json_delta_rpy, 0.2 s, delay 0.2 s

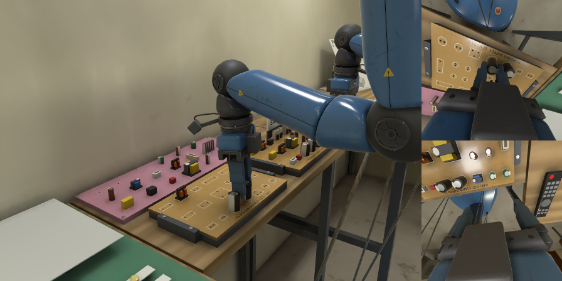R 230 -250 93, 0 0 -100, 0 -100 0, 94. L 295 171 46, -9 -1 -100, -21 98 0, 23. Camera -67 723 382, 59 -74 -34, -79 -61 -4

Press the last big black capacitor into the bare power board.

{"left": {"position": {"x": 0.0, "y": 0.0, "z": -1.5}, "grip": 0.15}}
